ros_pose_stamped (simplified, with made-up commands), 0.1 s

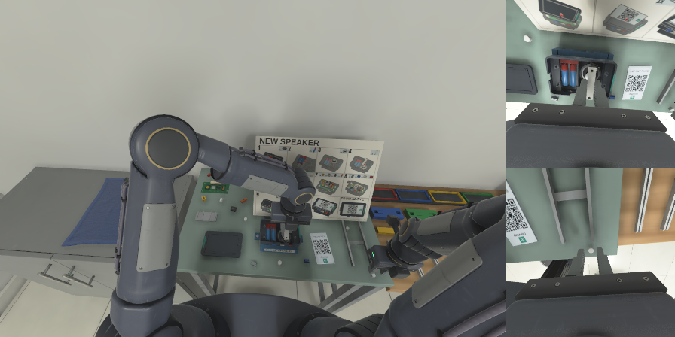R 268 -353 41, 0 0 -100, 0 -100 0, 23. L 363 -83 79, 0 0 -100, 0 -100 0, 13. Base. Camera 52 4 695, 68 5 -73, 7 -100 0
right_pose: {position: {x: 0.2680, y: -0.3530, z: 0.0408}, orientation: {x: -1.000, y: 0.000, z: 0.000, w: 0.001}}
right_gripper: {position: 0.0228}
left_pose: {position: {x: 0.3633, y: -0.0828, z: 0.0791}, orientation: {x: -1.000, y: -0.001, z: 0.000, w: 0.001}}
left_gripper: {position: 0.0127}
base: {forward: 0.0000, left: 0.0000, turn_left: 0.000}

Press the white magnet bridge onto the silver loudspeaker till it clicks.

right_pose: {position: {x: 0.2681, y: -0.3529, z: 0.0409}, orientation: {x: -1.000, y: 0.000, z: 0.000, w: 0.000}}
left_pose: {position: {x: 0.3633, y: -0.0826, z: 0.0784}, orientation: {x: -1.000, y: 0.000, z: 0.000, w: 0.000}}
left_gripper: {position: 0.0067}
